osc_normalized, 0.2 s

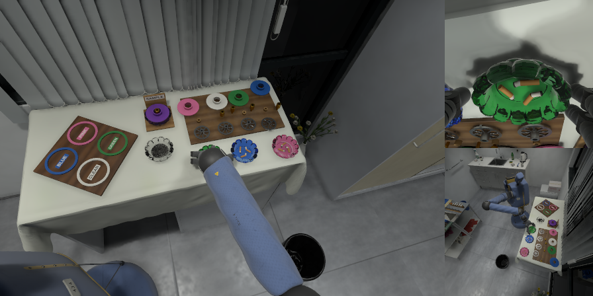R 809 -107 931, 40 30 -87, -61 79 0, 129, tips 0 -76 176, 15 75 178, -15 75 178. Base. Camera 361 -397 1908, 45 25 -86, 58 -81 7

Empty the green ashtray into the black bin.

[0.000, 0.000, 0.000, 0.000, 0.000, 0.000, -0.59, 0.000, 0.000, 0.000, 0.000, -0.021, 0.000, 0.000, -0.021, 0.000, 0.000, 0.000, 0.000]
